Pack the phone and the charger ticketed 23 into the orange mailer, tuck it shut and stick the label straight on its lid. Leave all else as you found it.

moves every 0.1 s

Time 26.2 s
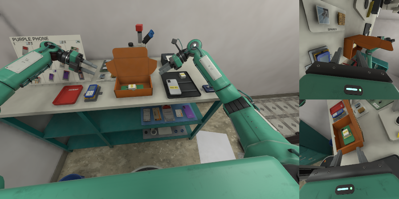C547 R517587390420559492511528595047e606596325 L416585393582557508558418497047e359563296

R521499517466525498500 L506499500499499500500
R510502517464526497500 L510500500498499500500
R506504517464526496500 L515501500498498500500
R503504517464525496500 L517501499497498500500
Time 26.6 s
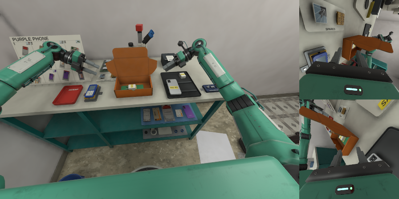C547 R524588397418557492542569559047e607593326 L419586394581557508558418500047e360563296

R500503517464525496500 L518500499497498500500
R494503515469522496500 L516500500497498500500
R488501511479515497500 L511500500498498500500
R487500506489508498500 L506500499
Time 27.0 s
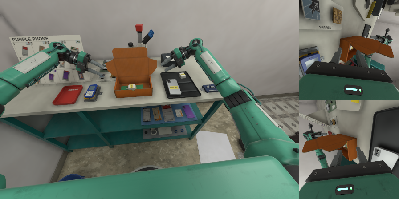C547 R522589404418557491556582510047e603589329 L426586394581558508557418505047e361563297

R493499502496503499500 L503499499
R499499499499501500500
hold
hold
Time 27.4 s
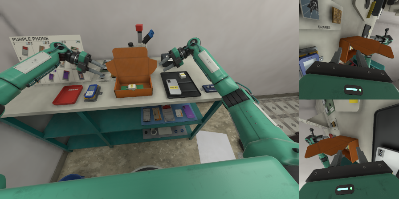C547 R520589405418557492557582505047e602589330 L426586394581558508557418505047e361563298

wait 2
R500499499
R499499499 L500499498
L499499498
hold
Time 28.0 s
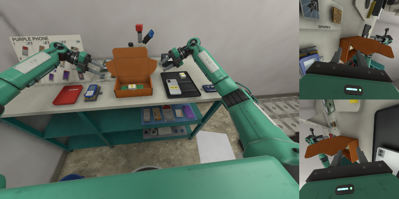C547 R520589405418557492557582505047e602589330 L426586394581558508557418505047e361563297

hold
hold
R496499497 L505499500500500499500
R491498495 L508499501
R491498494 L509499499
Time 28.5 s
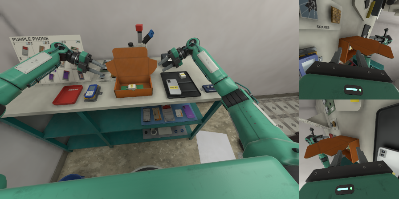C547 R518589404418557492557582505047e601589330 L427586394582557508557418505047e361564298

R494499495 L507499497
R498500493 L505499494
R499500490 L503500491
R499501487e502508496 L504500487
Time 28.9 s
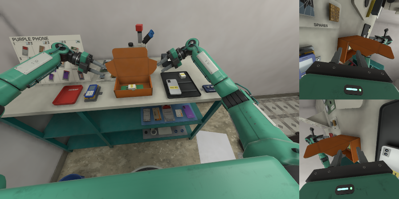C547 R517589401418557492557582505047e602590329 L429586392582557508557418505047e360564297

R498501484 L506500485
R495501481 L510500483
R491500479 L514499482
R487500480 L518499483e496497495
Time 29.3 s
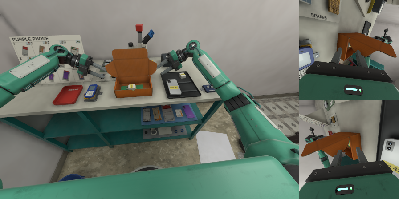C547 R515589395418557492557582505047e605593327 L432587386582557509557418506046e357564292

R484499482502499500500 L521499486501501500500
R482499488508495500500 L520498492507506501500
R482498495517488501500 L519497499516512502500
R484496504529480503500 L515495507528520503500
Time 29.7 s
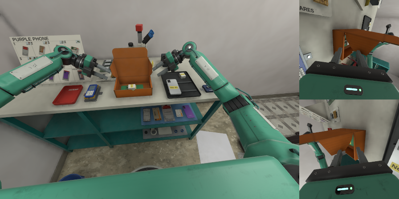C547 R508589390419558492555581520047e604595327 L439586383582557508558419492047e357564293

R487495510538473505500 L511495513538526503500
R488493512543470505500 L510493515544530504500
R489492511544469505500 L509492514545531504500
R490490508544470505500 L509490510544531504500
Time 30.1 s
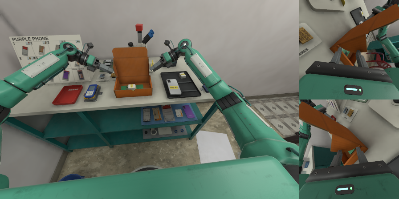C547 R503587395419557492530553579047e596594330 L443584389582557508545447428047e362568298

R490490505542471505500 L510491507541529504500
R489491502534476504500 L512491504534524503500e511504510
R486493499526482503500 L514493502526518502500e509500509
R484495496517489502500 L517495500517511501500e508501508
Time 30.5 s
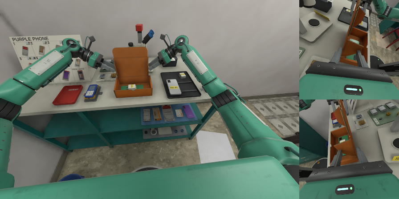C547 R498584397419557492495508600047e591593333 L448581391582557508515492401047e366570302

R482497494509495501500 L520497498509505501500
R483498493504498500500 L520499497504502500500
R485499492504500500500 L517500495503500500500
R491501492509500501500 L511501493506500501500
